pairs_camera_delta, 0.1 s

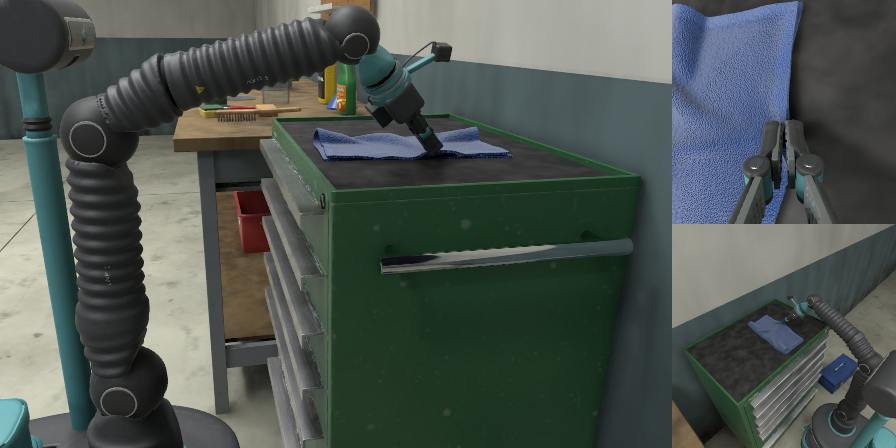R 155 -133 928, 57 56 60, 32 52 -79, 2. Camera 1161, 1 -95 -32

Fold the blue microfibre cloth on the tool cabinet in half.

position x=+0 y=+4 z=+0 rotation rx=+0.0 ry=+0.0 rz=+0.1 grip=-2
